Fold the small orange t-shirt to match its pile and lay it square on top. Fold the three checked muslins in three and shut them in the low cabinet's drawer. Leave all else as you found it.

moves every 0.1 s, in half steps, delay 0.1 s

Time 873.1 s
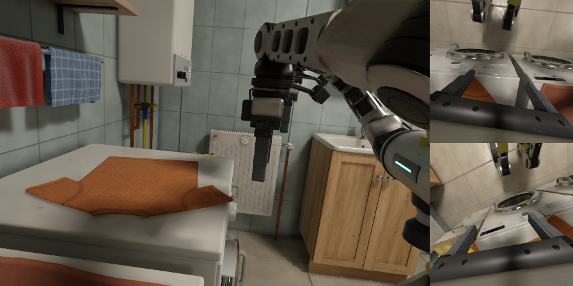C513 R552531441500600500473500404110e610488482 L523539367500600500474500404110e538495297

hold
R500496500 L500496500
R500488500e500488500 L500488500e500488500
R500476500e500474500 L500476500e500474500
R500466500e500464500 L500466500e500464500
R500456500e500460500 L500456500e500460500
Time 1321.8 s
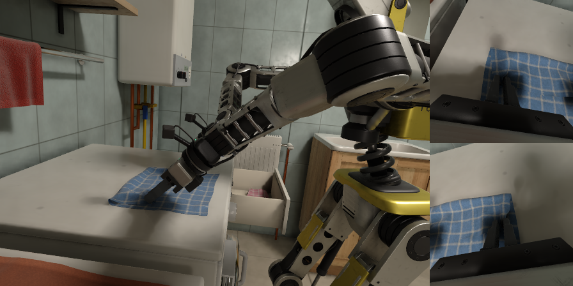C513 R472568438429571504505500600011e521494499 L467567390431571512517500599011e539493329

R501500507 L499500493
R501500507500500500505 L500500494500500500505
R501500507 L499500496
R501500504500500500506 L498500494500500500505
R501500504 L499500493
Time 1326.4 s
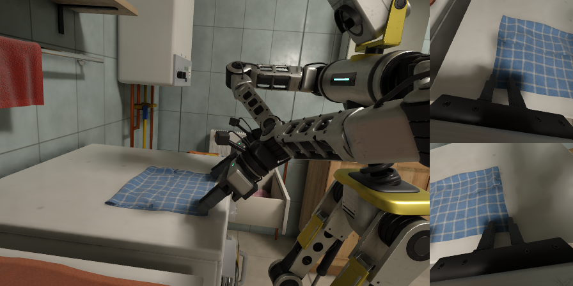C513 R503568439427568507509500600027e520494493 L496568383435575511516500599027e557506313

L500500500
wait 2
R500502500 L500502500
R500504500500500500496 L500504500500500500497
R500504497 L500504503
R500504497500500500496 L500504503500500500496
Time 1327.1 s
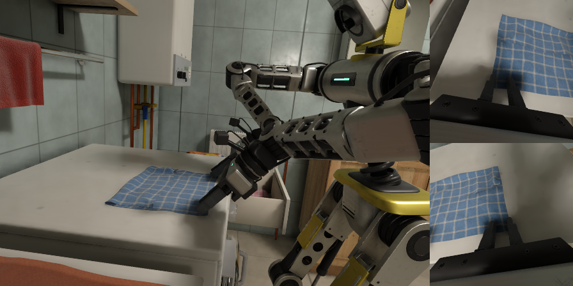C513 R503568439427568507509500600023e520494493 L496568383435575511516500599024e557506313

R499504496 L501504504
R499504496500500500496 L503504503500500500496
L501504504
R500504497502500499496 L500504503500500497496
R499504496 L500504503
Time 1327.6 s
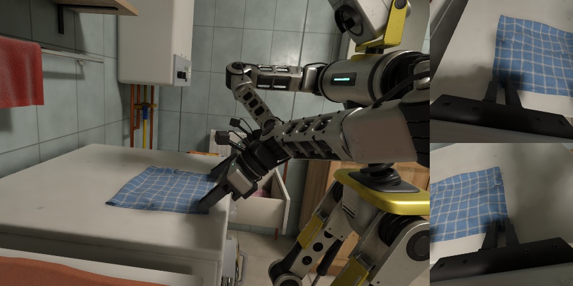C513 R503568438427568507509500600012e520494492 L496568384435575511516500599012e556506313

R500504494499498498497 L500504503499500498497
R500504494499498498500
R500504497500500497497 L501504502500500500497
L501504504
R500504497
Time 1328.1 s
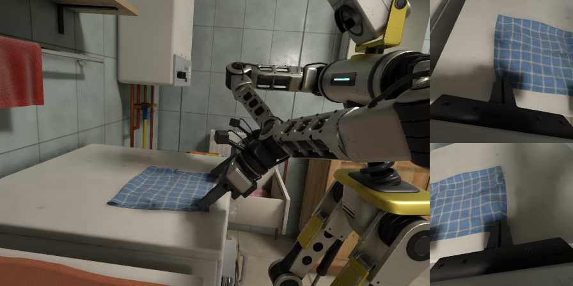C513 R503568437427568507509500600002e520494491 L496568385435575511517500599002e556507314

R500504497500500500500 L501504502
R500504497 L501504502
R500504497
hold
hold
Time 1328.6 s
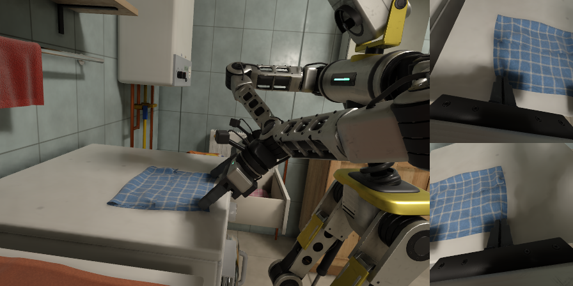C513 R503568436427568507509500600002e520495490 L496568385435575511517500599002e556507314

hold
R494486500501500492500 L494488502499498493500
R489470499500498484500 L487470503498496489500
R484460500498498483500 L484458503497496487500
R484460500497498481500 L486458502498496486500
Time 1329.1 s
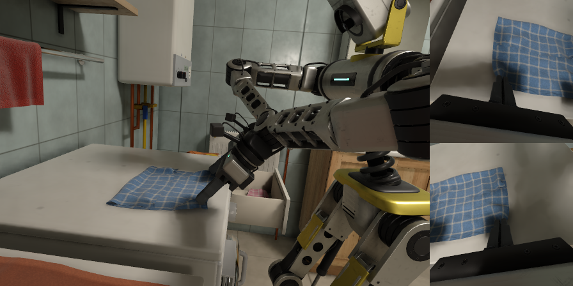C513 R501563436433574506508499600002e520489495 L494563386440579509514500599002e553503315

R479464500497500479500 L480464501497498484500e478464514
R474470501499500477500 L473470502497500481500
R471472504497500476500 L471472504497500481500
R471472504497498476500 L471472504498502483500
R471470504497498476500 L473472505498502483500
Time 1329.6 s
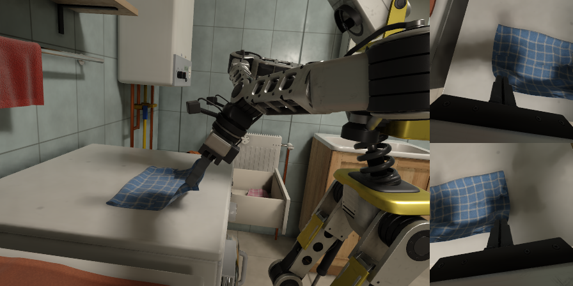C513 R494554437450587504507500600002e522482503 L488554387453588507514500599002e547495320

R471474504497500476500 L471474504497500484500
R466484503496500477500 L466486503497500481500
R461496504497498479500 L460496503496500480500
R459504504499498477500 L459502504497502479500
R459504504499498477500 L457502505497502479500
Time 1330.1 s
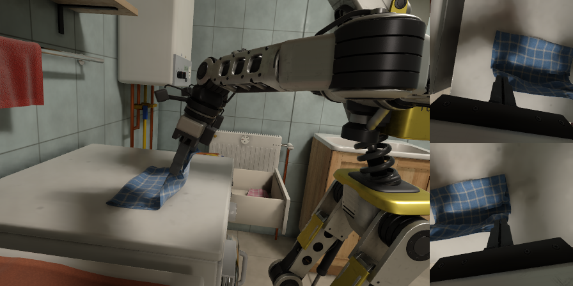C513 R484550438470596502506500600002e523483504 L478551388470595504515500599002e539492329

R457502505499500480500 L459502504496500480500
R457504505499500480500 L460504506496500480500
R459516504498500483500 L459516504498500483500
R460528506499500487500 L459528504498500486500
R460534506501500489500 L460534503498500489500
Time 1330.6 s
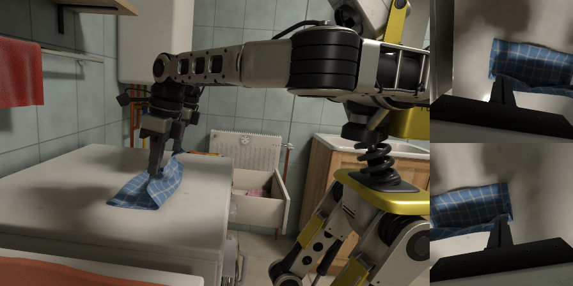C513 R473554439488599500506500600002e521488497 L467554389488599502516500599002e531494344

R460534503501500489500 L461534504496500490500
R460534503499500487500 L460534503496500490500
R463530506499500490500 L463530503496500490500
R477518504499500496500 L477520501
R493506501
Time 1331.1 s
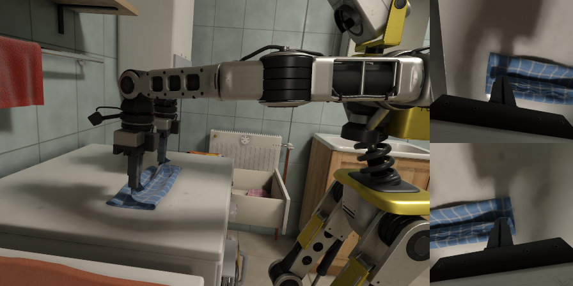C513 R463562440498600500506500600002e519495486 L458562390498600500516500599002e526499364

R499500498500500500500
R500500500
hold
hold
R496500501 L493500501502500499500
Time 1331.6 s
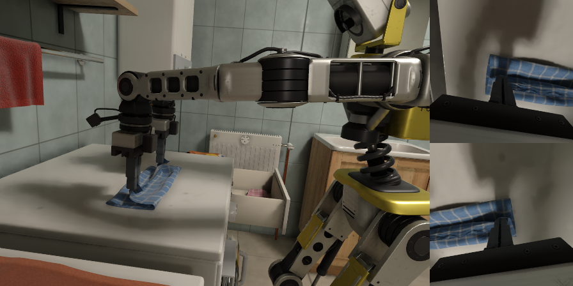C513 R464562440498600500506500600002e519495486 L458562390497600500516501599002e526499363

R489504502 L489502502
R486506502501500502500 L487504503
R489504502501500502506 L487504501501500502506
R491502502 L489504499
R491502505498500501507 L492502497500500503507
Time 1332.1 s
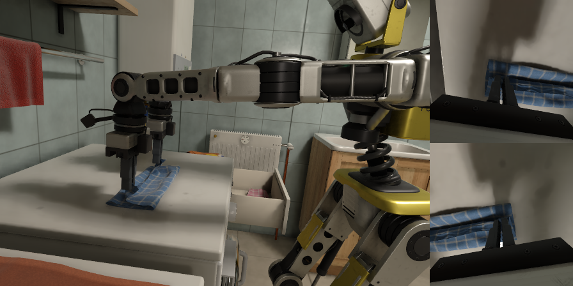C513 R461563441497600501506500600006e519496483 L454563390497600501516499599006e525500372

R492502507 L492502497500500503500
R492502507500500500507 L490502495500500503507
R494502505 L492502497501500504500
R491500505 L490500498501500504500
R485498505501500504500 L486498496501500507500
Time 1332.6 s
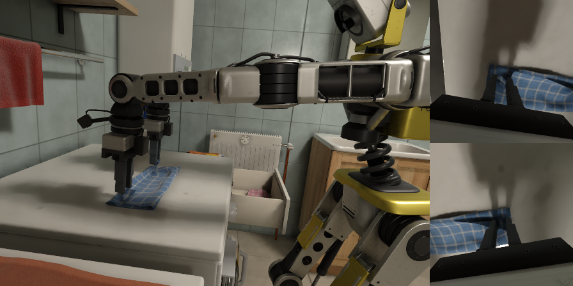C513 R458563442497600500506500600020e519497482 L452563389494600502516499599020e525500373

R481496503501500510500 L480496501502500511500
R480494504502500511500 L477494498502500514500
R477494504501500510503 L477494501502500514500
R477494504501500510500 L479494503502500514500
R480492504499500511500 L480492501503500513500
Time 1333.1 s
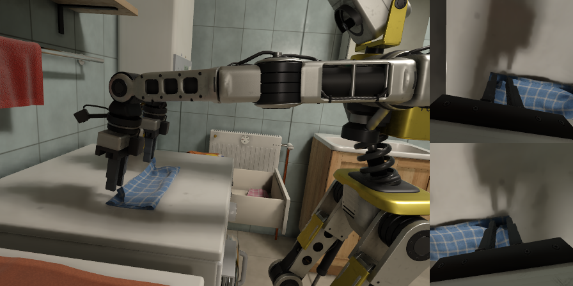C513 R453562443488599501506500600023e519496482 L447562389482598503516500599020e525500369

R489480502501500510500 L489480499502500511500
R497468503501500510500 L497468500502500509500
R503460500501500510500 L502462499501500507500
R503460500499500508500 L503460500501500507500
R502460499501500507500 L503460500501500507500
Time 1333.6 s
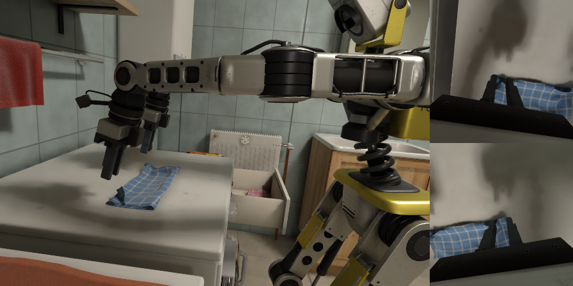C513 R452553444478598501506500600023e519491488 L445553389473596504516500599020e526496359

R502464499501502507500 L502462499502500506500
R502478499 L502478499
R501494502500500503500
L500500500500500500500
R498500501
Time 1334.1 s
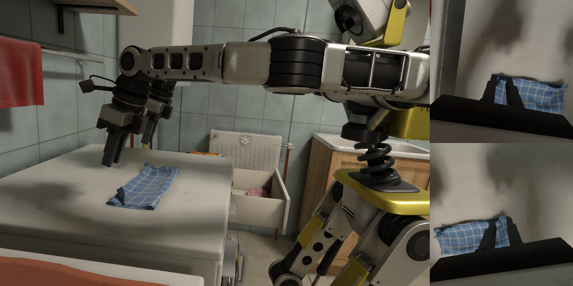C513 R452549444475597502506500600023e520488490 L446548389471596505516499599020e527493356

hold
R502500499 L503502500499500498496
R506500498 L517512501499500493500
R507500496500500500504 L533522501497500487495
R510502494 L540528497496500483500
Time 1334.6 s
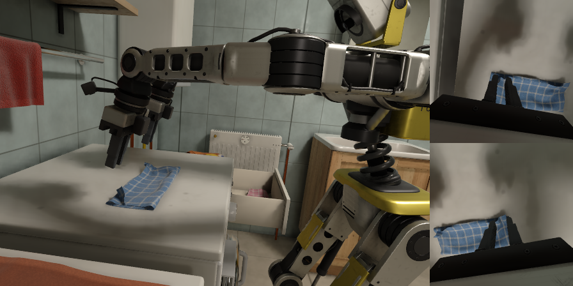C513 R453548443475597502506500600027e520487491 L449551389476597504516500599011e527494355

R510502494501500502503e500488500 L541528499497500481497
R510502494e501488502 L541526499498500483500
R512502492498502501500 L540526500497500484500
R511502491 L526532499497500487500
R509502492500502500505 L510536499498500491494
